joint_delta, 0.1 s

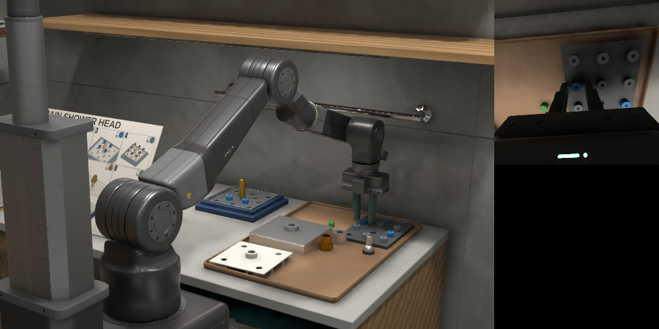R joints 5 70 39 1 67 -6, 779 -125 34, 6 0 -100, 2 -100 0, 28. Torso joints 476. Base. Camera -892 -849 677, 81 52 -27, 55 -84 1

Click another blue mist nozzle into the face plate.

R500500502500497500500 B500500500
